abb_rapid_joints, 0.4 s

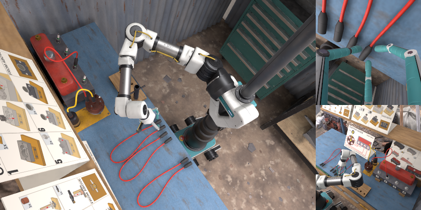R joints 107 51 -111 114 -66 84 -39, 344 -145 23, -40 7 -91, 9 -99 -12, 34, tips 0 -23 200, 20 11 200, -20 12 199. Torso joints 275. Camera 664 140 1218, -29 -28 -91, -87 47 13
MoveAbsJ [107.1,51.1,-111.4,113.7,-65.9,84.4,-39.3], vmax, fine, tool0;
g_MoveTo 33.8;
Set_thumb [0.0,-23.5,199.6];
Set_index [20.1,11.4,199.7];
Set_middle [-20.2,11.8,199.2];
Set_torso [275.1];

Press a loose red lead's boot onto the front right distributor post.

MoveAbsJ [105.6,51.3,-111.9,113.1,-66.6,83.3,-40.4], vmax, fine, tool0;
g_MoveTo 35.1;
Set_index [21.8,12.3,199.8];
Set_middle [-20.3,11.7,199.1];
